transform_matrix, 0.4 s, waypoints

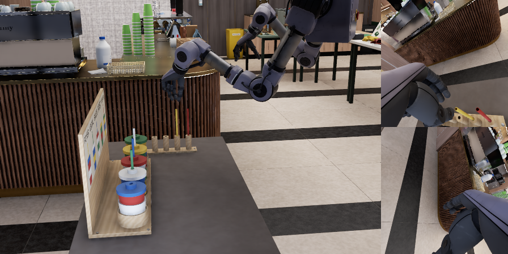R 421 -300 335, -12 -29 -95, 99 -8 -10, 96, tips 15 -12 123, 26 105 124, 5 106 125, -16 106 122, -40 102 103. L 565 199 237, 0 0 -100, -87 50 0, 18, tips 15 -30 124, 22 -63 125, 5 -64 125, -11 -40 66, -27 -38 59. Base. Camera -249 1793 670, 41 -86 -30, -91 -42 -2
right matrix: 0.051 0.991 -0.124 0.421 0.955 -0.085 -0.286 -0.300 -0.294 -0.104 -0.950 0.335; gripper: 0.096; thumb: 0.015 -0.012 0.123; index: 0.026 0.105 0.124; middle: 0.005 0.106 0.125; ring: -0.016 0.106 0.122; little: -0.040 0.102 0.103
left matrix: -0.498 -0.867 0.001 0.565 -0.867 0.498 -0.002 0.199 0.001 -0.002 -1.000 0.237; gripper: 0.018; thumb: 0.015 -0.030 0.124; index: 0.022 -0.063 0.125; middle: 0.005 -0.064 0.125; ring: -0.011 -0.040 0.066; little: -0.027 -0.038 0.059
base: 0.000 0.000 0.000

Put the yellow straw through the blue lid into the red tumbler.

right matrix: 0.051 0.991 -0.125 0.421 0.955 -0.085 -0.286 -0.299 -0.293 -0.104 -0.950 0.335
left matrix: -0.498 -0.867 0.001 0.565 -0.867 0.498 -0.002 0.199 0.001 -0.002 -1.000 0.197; gripper: 0.019; thumb: 0.015 -0.031 0.124; index: 0.022 -0.064 0.125; middle: 0.005 -0.062 0.125
